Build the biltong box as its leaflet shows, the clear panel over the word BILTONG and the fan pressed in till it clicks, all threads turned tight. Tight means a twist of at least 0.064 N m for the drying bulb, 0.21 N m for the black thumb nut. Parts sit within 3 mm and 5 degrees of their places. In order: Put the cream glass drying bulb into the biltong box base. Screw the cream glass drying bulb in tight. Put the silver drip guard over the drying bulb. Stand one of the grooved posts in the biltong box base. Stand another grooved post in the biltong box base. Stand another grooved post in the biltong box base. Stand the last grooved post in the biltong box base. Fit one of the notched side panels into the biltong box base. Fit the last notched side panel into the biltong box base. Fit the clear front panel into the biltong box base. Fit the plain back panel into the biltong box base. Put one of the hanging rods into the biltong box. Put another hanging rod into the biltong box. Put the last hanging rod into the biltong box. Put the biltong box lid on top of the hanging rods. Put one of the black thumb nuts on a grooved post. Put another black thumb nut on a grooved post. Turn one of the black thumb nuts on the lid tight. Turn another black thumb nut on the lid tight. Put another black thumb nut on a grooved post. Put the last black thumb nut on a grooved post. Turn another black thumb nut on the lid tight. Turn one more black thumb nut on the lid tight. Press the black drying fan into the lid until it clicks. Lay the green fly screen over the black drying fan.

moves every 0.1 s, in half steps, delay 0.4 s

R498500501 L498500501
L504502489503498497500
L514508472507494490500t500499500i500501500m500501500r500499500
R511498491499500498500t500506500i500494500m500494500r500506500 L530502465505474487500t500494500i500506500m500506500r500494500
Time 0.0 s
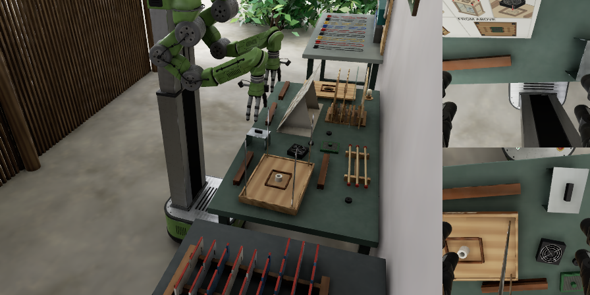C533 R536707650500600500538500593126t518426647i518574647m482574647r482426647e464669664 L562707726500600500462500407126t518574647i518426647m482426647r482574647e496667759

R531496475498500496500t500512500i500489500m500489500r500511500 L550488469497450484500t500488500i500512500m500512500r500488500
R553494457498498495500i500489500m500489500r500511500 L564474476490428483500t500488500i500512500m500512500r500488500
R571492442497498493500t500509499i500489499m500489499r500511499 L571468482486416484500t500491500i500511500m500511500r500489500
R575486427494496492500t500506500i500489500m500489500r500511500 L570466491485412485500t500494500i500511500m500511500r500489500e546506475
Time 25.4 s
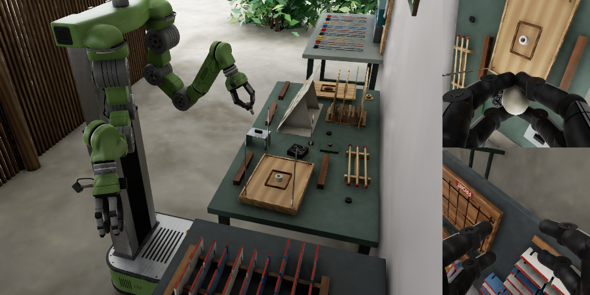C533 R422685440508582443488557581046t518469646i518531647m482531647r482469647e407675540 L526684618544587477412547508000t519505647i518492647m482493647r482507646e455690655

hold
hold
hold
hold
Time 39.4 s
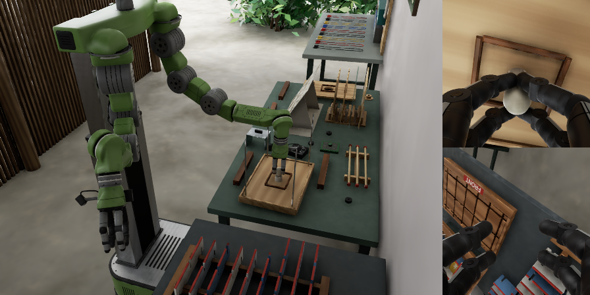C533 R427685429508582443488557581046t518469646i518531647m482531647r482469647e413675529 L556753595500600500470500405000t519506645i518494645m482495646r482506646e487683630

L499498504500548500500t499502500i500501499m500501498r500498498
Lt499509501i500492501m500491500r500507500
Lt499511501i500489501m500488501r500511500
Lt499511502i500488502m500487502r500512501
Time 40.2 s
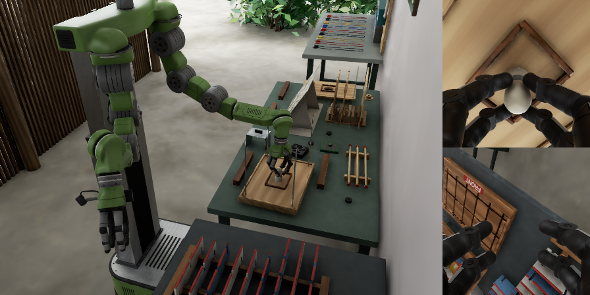C533 R427685429508582443488557581046t518469646i518531647m482531647r482469647e413675529 L556753596500600500405500469013t518515646i518486646m482487646r482513646e488679630

L499500502500432498500i500501500
L499498502500396498500
L499498502500384500500
L500498502500384500500
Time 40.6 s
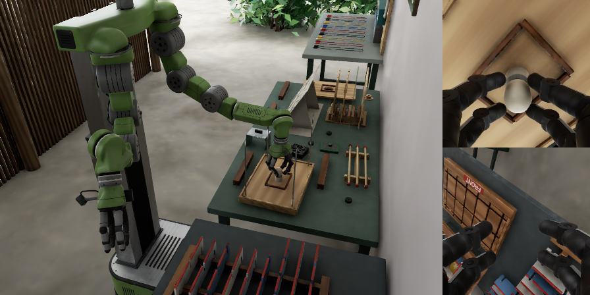C533 R427685429508582443488557581046t518469646i518531647m482531647r482469647e413675529 L556753596500600500406500467021t518518647i518481646m482482646r482518646e488679630

L500498502500382500500
L498498500500382498500
L499498502500382498500
L499498502500384500500
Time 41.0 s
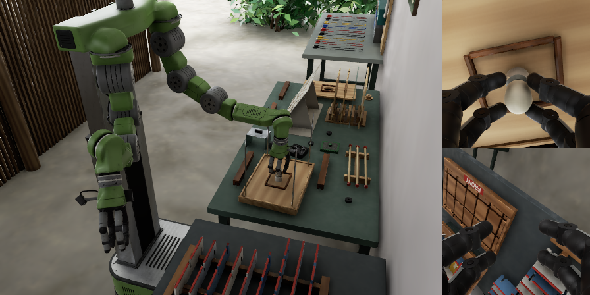C533 R427685429508582443488557581046t518469646i518531647m482531647r482469647e413675529 L556753596500600500450500414020t518518647i518482646m482483647r482518647e487681630

L499498502500384500500
L499498502500382500500
L499500502500382500500
L499500502500382500500
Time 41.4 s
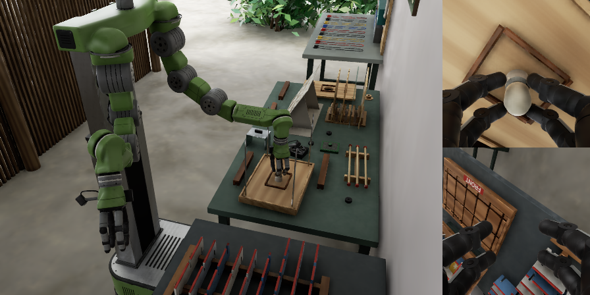C533 R427685429508582443488557581046t518469646i518531647m482531647r482469647e413675529 L556753596500600500531500405020t518518647i518482646m482483647r482518647e487683630

L498498500500384500500
L498498500500384500500
L499498502500384500500
L499498502500382500500
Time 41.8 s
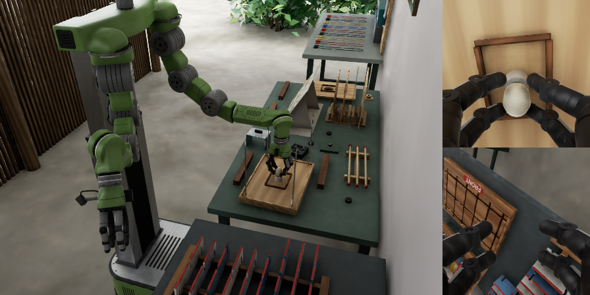C533 R427685429508582443488557581046t518469646i518531647m482531647r482469647e413675529 L556753596500600500586500449020t518518647i518482646m482483647r482518647e487684630

L499498502500382500500
L500498502500384500500
L499500502500384500500
L500498502500382500500
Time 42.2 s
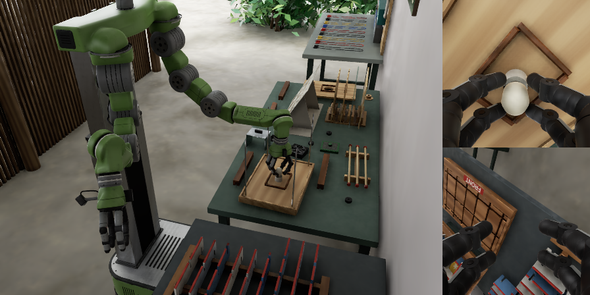C533 R427685429508582443488557581046t518469646i518531647m482531647r482469647e413675529 L556753596500600500592500539020t518518647i518482646m482483647r482518647e487686630

L499498502500382500500
L499498502500384500500
L499498502500382500500
L499498502500382500500
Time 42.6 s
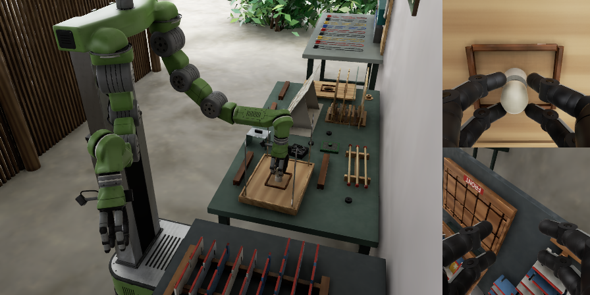C533 R427685429508582443488557581046t518469646i518531647m482531647r482469647e413675529 L556753596500600500543500590020t518518647i518482646m482483647r482518647e487687630

L499498502500382500500
L499500502500384500500t500495500i500505500m500505500r500495500
L499500502500384500500
L500498502500408498500t500495500m500505500r500495500
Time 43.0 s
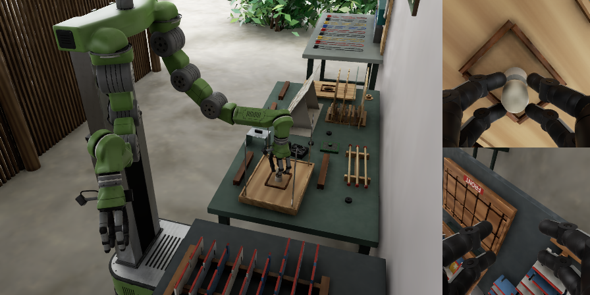C533 R427685429508582443488557581046t518469646i518531647m482531647r482469647e413675529 L556753596500600500452500588020t518518647i518482646m482483647r482518647e487687630

L499498502500452498500t500495500i500505500m500505500r500495500
L499498502t500499500i500505500m500505500r500495500
Li500502500m500505500r500495500
Li500500499m500505500r500495500
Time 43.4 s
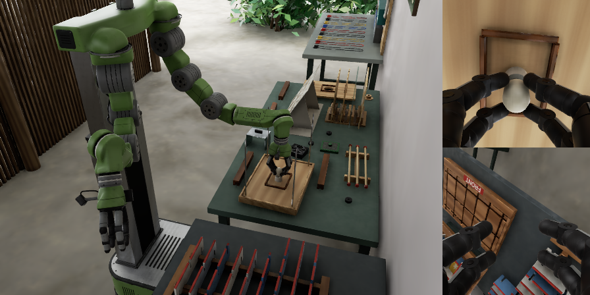C533 R427685429508582443488557581046t518469646i518531647m482531647r482469647e413675529 L556753596500600500403500525012t518514647i518486647m482486647r482514647e487688630

Lm500505500r500495500
Lt500496498i500505498m500503498r500497498
Lt500493497i500510497m500506496r500494496
L501498504t500494498i500508498m500505497r500495497
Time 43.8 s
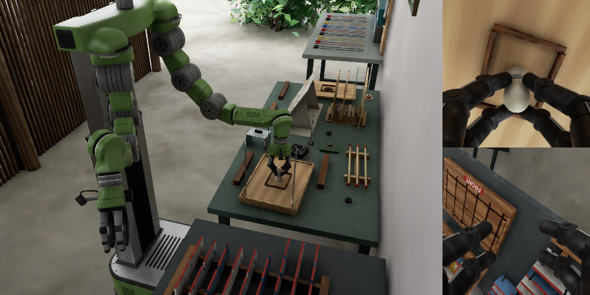C533 R427685429508582443488557581046t518469646i518531647m482531647r482469647e413675529 L556753596500600500401500513010t518513647i518488647m482491647r482509647e487688630

Lm500504498
Lt500495498i500507497m500505498r500495498
Lt500494498i500509497m500507497r500493497
L499498504500508500500t500492497i500511496m500509496r500491496
L499498504500546500500t500491496i500512495m500510495r500490495
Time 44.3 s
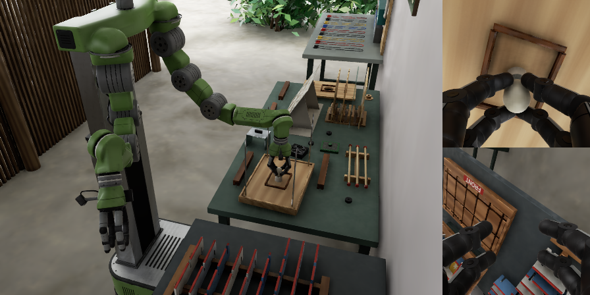C533 R427685429508582443488557581046t518469646i518531647m482531647r482469647e413675529 L556753596500600500401500513006t519512646i518490646m482494646r482507646e487688630

L499498504500588500500t499491496i500512494m500511495r500488494
L499498504500612500500i500512495
L499498504500618500500t499493497r500488495
L499498506500620500500
L499498506500620500500
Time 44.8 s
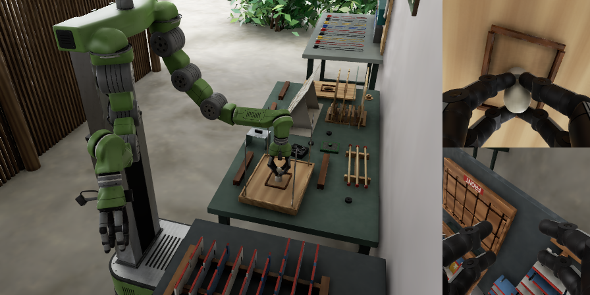C533 R427685429508582443488557581046t518469646i518531647m482531647r482469647e413675529 L556753595500600500403500525002t519509646i518492646m482495645r482507646e487688630

L499498506500618500500
L501498506500618500500
L501498506500618500500
L499498506500618500500
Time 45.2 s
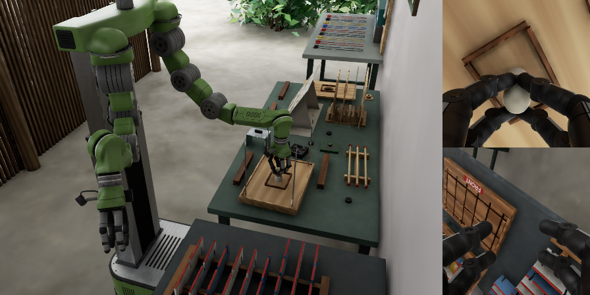C533 R427685429508582443488557581046t518469646i518531647m482531647r482469647e413675529 L556753595500600500451500587000t519507645i518492646m482495645r482506646e487688630

L499498506500618500500
L499498506500618500500
L499498506500618498500
L499498506500620498500
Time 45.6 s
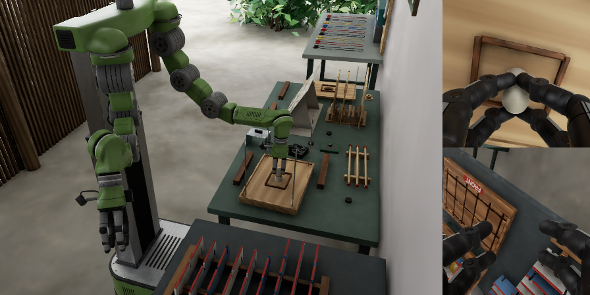C533 R427685429508582443488557581046t518469646i518531647m482531647r482469647e413675529 L556753595499600500521501598000t519507645i518492646m482494646r482506646e487687630

L499498506500620500500
L499500506502618500500
L501498506500618498500
L502498508500620498500
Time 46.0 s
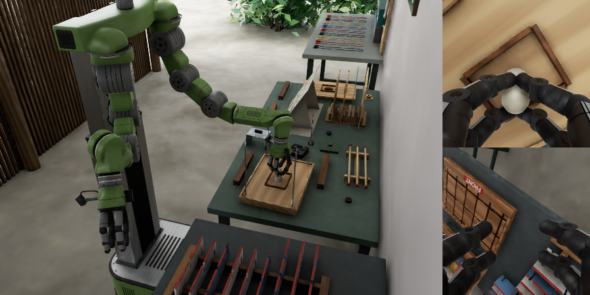C533 R427685429508582443488557581046t518469646i518531647m482531647r482469647e413675529 L556753595499600500591501541000t519506645i518492646m482494646r482506646e487686630

L502498508500618500500
L501500506502618500500
L501498506500618498500
L501498506500620498500
